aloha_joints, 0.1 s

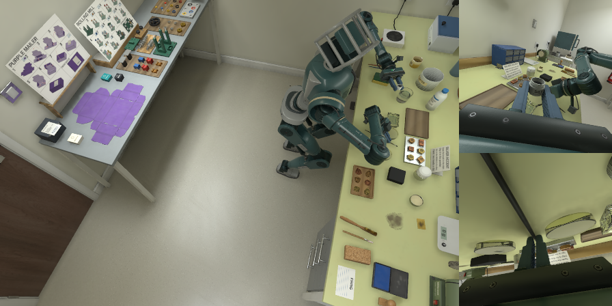R joints 88 36 -107 132 -144 101 119, 431 -154 817, 68 -24 -69, 34 94 0, 5. L joints 86 75 -98 135 -137 -6 -143, 401 85 975, 43 -90 -6, -90 -43 0, 24. Torso joints 268. Base. Camera -57 -1132 2184, -22 42 -88, 94 32 -8
[1.495, 1.303, -1.717, 2.353, -2.390, -0.103, -2.499, 0.22, 1.538, 0.627, -1.863, 2.310, -2.508, 1.756, 2.070, 0.04, 0.268, 0.000, 0.000, 0.000]

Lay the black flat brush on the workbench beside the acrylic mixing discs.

[1.495, 1.303, -1.717, 2.353, -2.390, -0.103, -2.499, 0.00, 1.538, 0.627, -1.863, 2.310, -2.508, 1.756, 2.070, 0.18, 0.268, 0.000, 0.000, 0.000]
